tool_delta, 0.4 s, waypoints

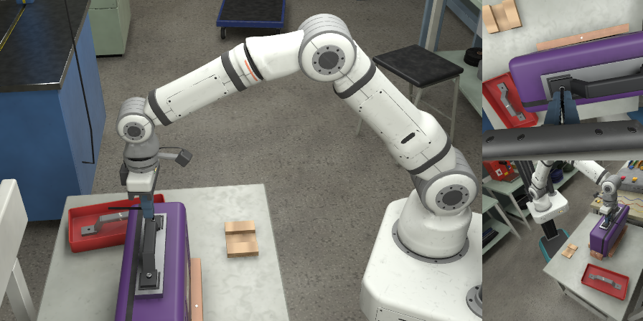R -207 804 937, -1 100 0, -3 0 -100, 4. Base. Camera 1793, -1 59 81, 100 2 0

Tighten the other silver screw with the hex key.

R501498502500501536496 B500500500
